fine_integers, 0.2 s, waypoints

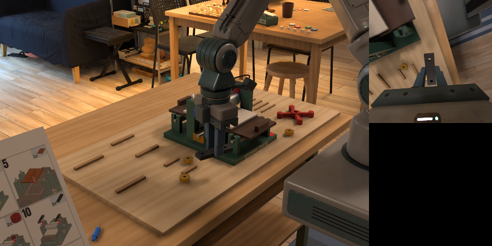R 377 176 98, 0 1 -100, -95 31 0, 23. Base. Camera -227 935 615, 61 -67 -42, -74 -67 -2
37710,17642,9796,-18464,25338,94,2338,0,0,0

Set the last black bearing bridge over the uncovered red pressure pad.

39732,15972,13925,-15713,27125,83,38,-7,-3,2
